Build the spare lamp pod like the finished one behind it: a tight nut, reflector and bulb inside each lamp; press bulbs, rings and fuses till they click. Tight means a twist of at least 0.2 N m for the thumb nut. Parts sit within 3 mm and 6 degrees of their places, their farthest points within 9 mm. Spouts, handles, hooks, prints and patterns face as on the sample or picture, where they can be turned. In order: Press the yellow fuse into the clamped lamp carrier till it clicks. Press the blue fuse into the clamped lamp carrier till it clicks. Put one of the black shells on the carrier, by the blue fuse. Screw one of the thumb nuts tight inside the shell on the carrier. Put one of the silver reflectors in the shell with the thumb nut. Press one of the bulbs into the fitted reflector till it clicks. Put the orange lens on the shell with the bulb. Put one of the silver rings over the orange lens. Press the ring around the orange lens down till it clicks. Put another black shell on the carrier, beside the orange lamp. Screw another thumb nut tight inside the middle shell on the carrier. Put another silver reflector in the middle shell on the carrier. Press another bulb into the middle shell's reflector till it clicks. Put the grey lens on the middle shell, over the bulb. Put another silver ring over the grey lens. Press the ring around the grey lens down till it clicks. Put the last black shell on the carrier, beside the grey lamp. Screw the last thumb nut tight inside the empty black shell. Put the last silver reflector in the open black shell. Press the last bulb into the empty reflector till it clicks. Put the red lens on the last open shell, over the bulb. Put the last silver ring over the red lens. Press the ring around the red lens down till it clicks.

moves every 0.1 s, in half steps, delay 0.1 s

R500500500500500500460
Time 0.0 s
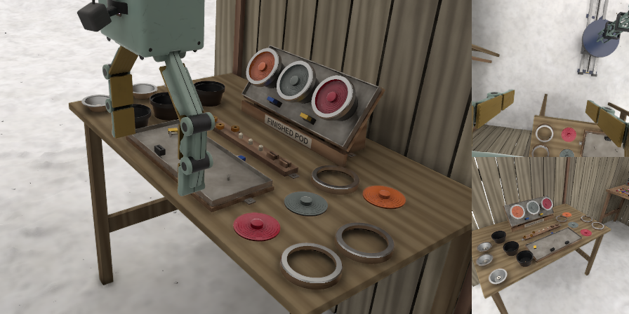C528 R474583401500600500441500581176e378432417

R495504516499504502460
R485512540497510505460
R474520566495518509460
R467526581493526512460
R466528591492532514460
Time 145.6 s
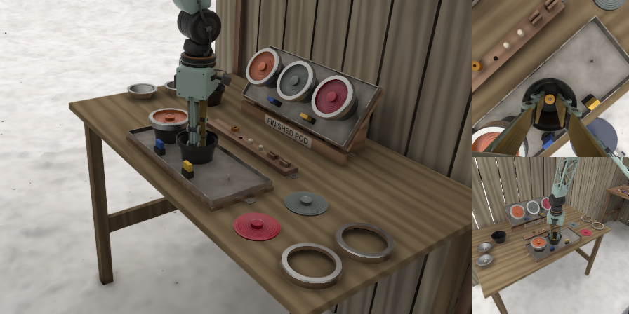C528 R479658565500600500492500400032e436467541

R500500500500432500500
R500500500500462500500
hold
hold
R500498500500502500485
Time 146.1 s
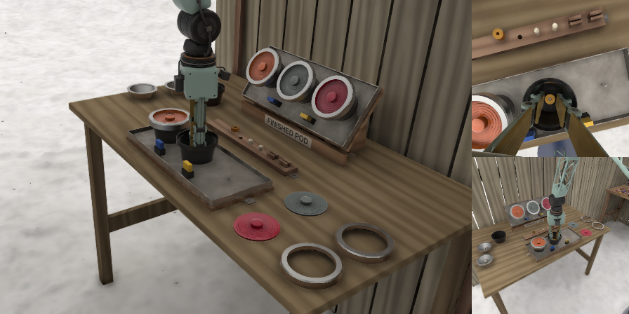C528 R479658565500600500524500403032e436467541

hold
R500500500
hold
R501500498500500500500
hold
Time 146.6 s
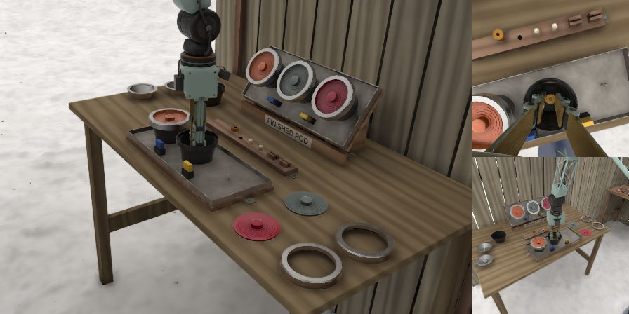C528 R479658565500600500524500403025e436466541

R501500498500510500500
R501500498500540500490
R501500498500568500500
R501500498500580500500
R501500498500580500500
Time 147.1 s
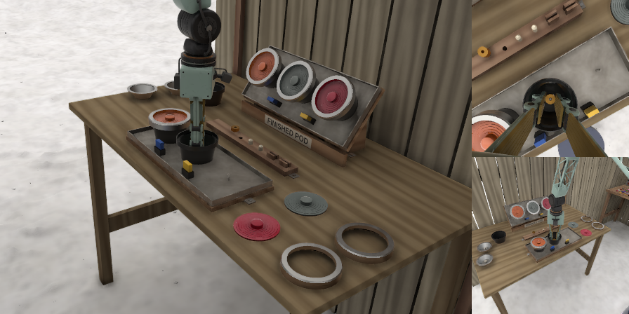C528 R479658565500600500481500402025e436467541

R499502497500580500500
R499502497500580500500
R499502497500580500500
R499502497500582500500
R499502497500582500500
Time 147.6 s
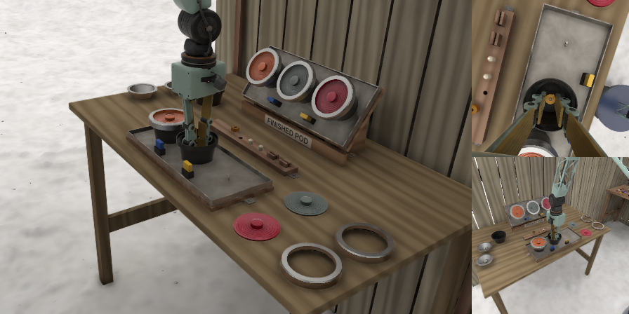C528 R479658565500600500418500443025e436467541

R499502497500580500500
R499502497500580500500
R499502497500580500500
R499502497498582499500
R499502497498582499500
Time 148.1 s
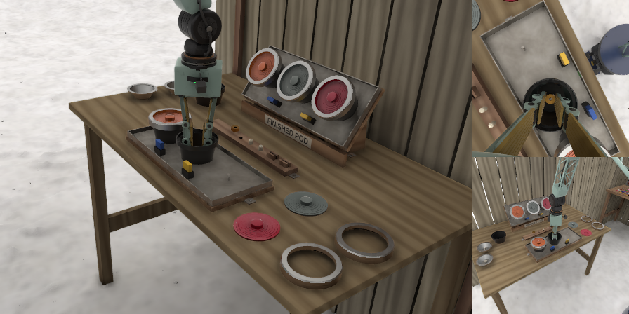C528 R479658565500600500401500515025e436467541

R499502497500580500500
R499502497500580500500
R499502497500582500500
R499502497500582500500
R499502497498580499500
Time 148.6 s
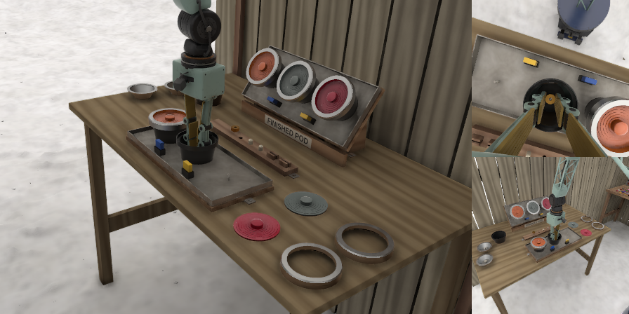C528 R479658565500600500440500580025e436467540

R499502497500580500500
R499502497500580500500
R499502497499580502500
R499502497499580502500
R499502497500580500500
